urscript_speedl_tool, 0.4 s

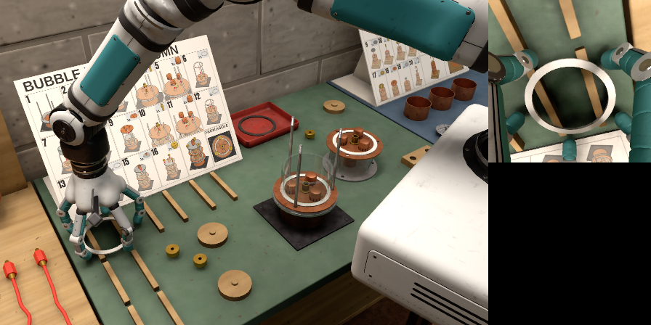R -265 654 656, 0 100 0, -78 0 63, 109, tips 0 -62 146, 59 -19 146, 37 51 146, -37 51 146, -60 -19 147. Base. Camera 679, 0 60 80, 100 0 0

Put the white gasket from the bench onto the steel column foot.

speedl(in_tool([0.000, 0.000, 0.000, 0.00, 0.00, 0.00]), a=5)
rq_move(101)
set_thumb([0.000, 0.018, 0.000])
set_index([-0.018, 0.007, 0.000])
set_middle([-0.011, -0.016, 0.000])
set_ring([0.010, -0.014, 0.000])
set_little([0.020, 0.008, 0.000])
set_base([0.000, 0.000, 0.000])
